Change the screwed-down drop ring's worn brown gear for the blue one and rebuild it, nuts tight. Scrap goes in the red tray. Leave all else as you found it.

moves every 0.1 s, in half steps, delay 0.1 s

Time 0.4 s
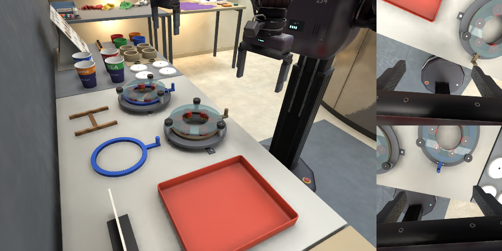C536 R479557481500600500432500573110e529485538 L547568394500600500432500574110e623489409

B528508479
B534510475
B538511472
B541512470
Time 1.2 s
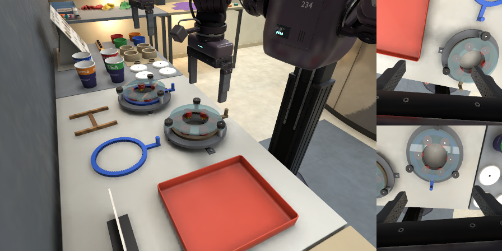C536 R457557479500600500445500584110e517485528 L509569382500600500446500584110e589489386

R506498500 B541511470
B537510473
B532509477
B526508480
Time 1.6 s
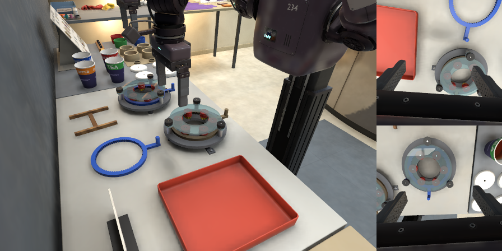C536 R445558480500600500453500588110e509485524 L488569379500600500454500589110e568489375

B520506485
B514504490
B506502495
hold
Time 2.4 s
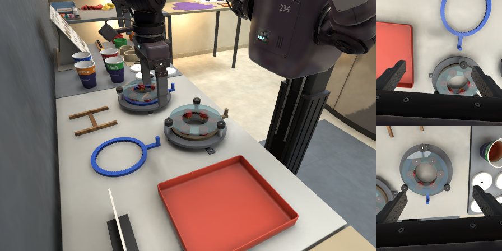C536 R441557482500600500457500590110e505485522 L480568379500600500457500590110e556489370

hold
hold
hold
hold
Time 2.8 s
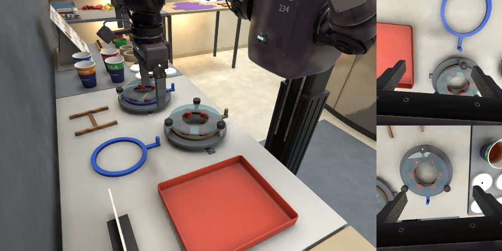C536 R440557481500600500457500590110e505485521 L479569378500600500457500590110e556489371

hold
hold
R501498504
R503494513
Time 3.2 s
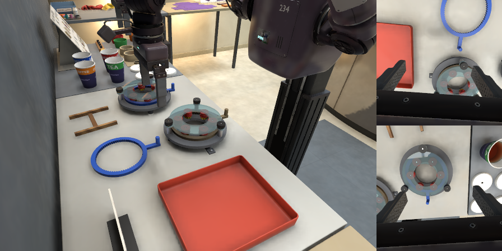C536 R441557481500600500457500590110e505485521 L479569378500600500457500590110e556489371

R502490521500500503500
R502488530498498504500
R501486536498498504500
R502484543498500504500
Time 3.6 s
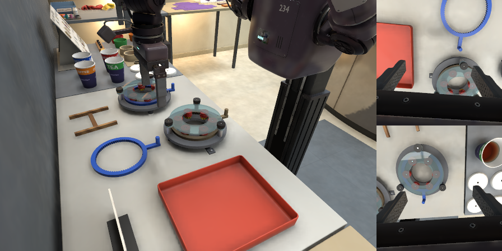C536 R440555487498600499456500590110e507485525 L479569378500600500457500590110e556489370

R503484550498498504500e516494523
R505486556497498503500e520494527
R508488559495498504500e521498532
R512490563495496504500
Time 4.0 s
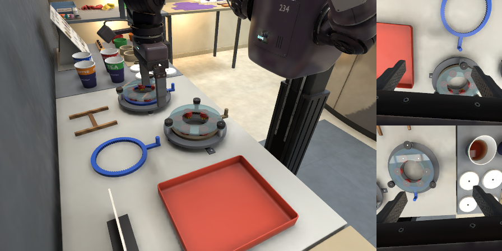C536 R440553499496600497455501589110e511484532 L479569378500600500457500590110e556489370

R514494567495494504500
R518500565493494504500e527510545
R522506563491492502500e529514546
R526512559491490502500e527520548
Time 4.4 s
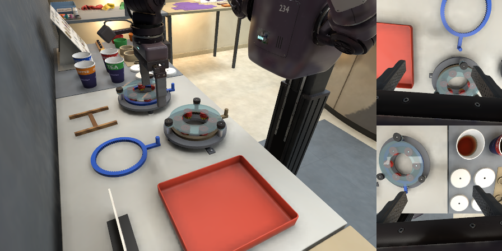C536 R443552514493599491451505587110e518486543 L479569378500600500457500590110e556490371

R528520552490488503500e528526549
R532528544487486503500e528534549
R534536531486482502500
R535542520484480500500
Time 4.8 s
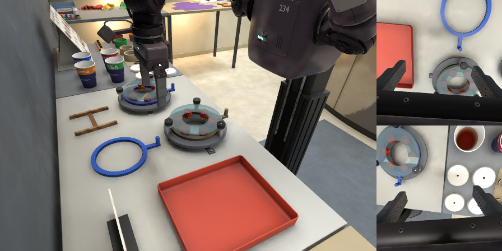C536 R449558525493598481442512581110e526492556 L479569378500600500457500590110e556490370

R534546506483476501500
R534550487480472504500
R535554470480468504500
R535552455478464505500
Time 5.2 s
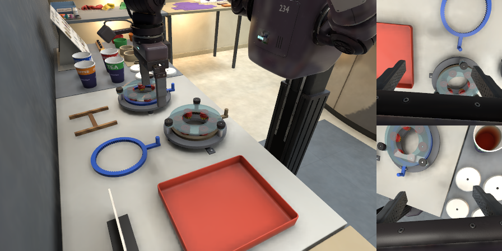C536 R456569524496594465427521565110e531505566 L479569378500600500457500590110e556490371

R537550438478460508500e491566518
R537544422478456511500e481576511
R535536408478452511500e473572505
R539530397478448514500e465570496
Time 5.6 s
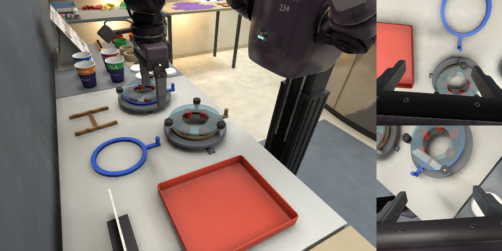C536 R462580509504586450409524534110e531520571 L479569378500600500457500590110e555489370

R542522389479446518500e457570486
R544508385478444521500e455564480
R551502384480442522500e448554473
R557496384481440524500e442544465
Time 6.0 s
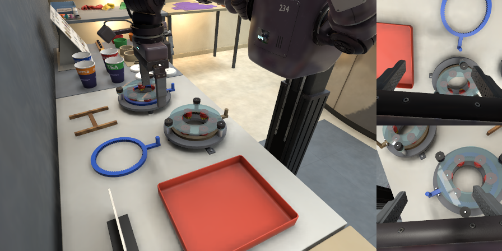C536 R471584484517579441401513489110e523533569 L479569378500600500457500590110e556490370

R559488387482438525500e440530456
R563484395485438528500e440522451
R566482405486440530500e442508450
R571482417489438530500e444494445
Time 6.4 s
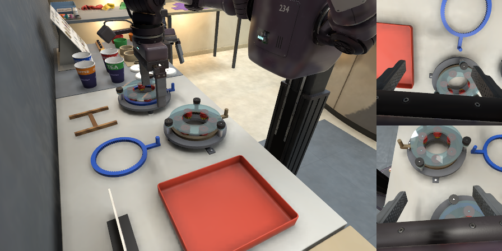C536 R484582460530576442418489444110e510540560 L479569378500600500457500590110e556490371

R573484428490438532500e445486444
R572488439493440532500e452478443
R568492451496442532500e454470442
R563496463497444531500e462466443
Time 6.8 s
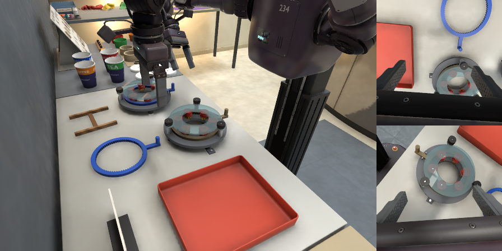C536 R500580445535581454458469415110e499537548 L479569378500600500457500590110e556489371

R558500475500446531500e467458449
R552502485502448530500e476450447
R546506493503452529500e483448452
R537510500506454529500e485450455
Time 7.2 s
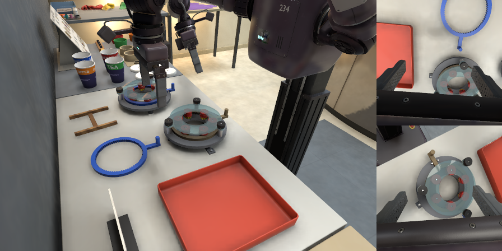C536 R512580440531590468505465406110e492528537 L479569378500600500457500590110e555489371

R529510507508458528500e491450455
R523510509508462525500e496450459
R517512514508464522500e502452465
R511510517510466521500e503454466
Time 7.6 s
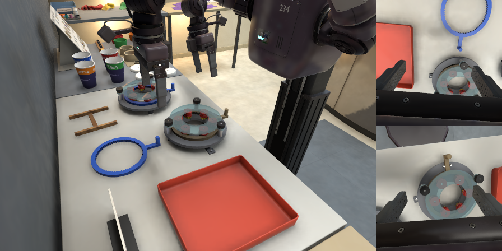C536 R517583441520596482540475412110e490516527 L479569378500600500457500590110e555489371

R507508518511470519500e504458468
R503508519510476518500e507462474
R500508518510480515500e508466478
R499506517509482514500e507470481
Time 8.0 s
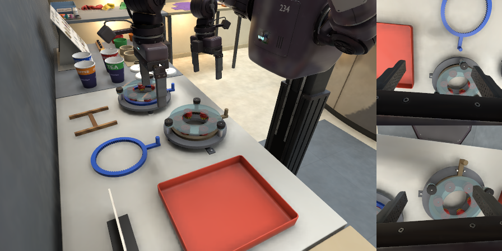C536 R518585445509599493561489422110e492507521 L479569378500600500457500590110e555489371

R499504514506484510500e508476485
R499502511506488508500e505482488
R499502511505492506500e505488488
R501500507504494505500e504490492
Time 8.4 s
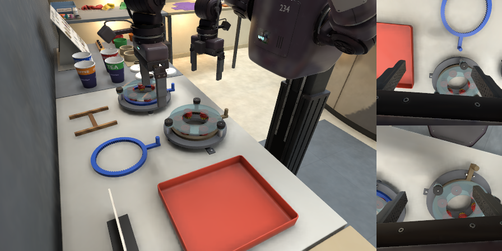C536 R517586448502600499570498429110e493501518 L479569378500600500457500590110e555489371

hold
hold
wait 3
R506498500
hold
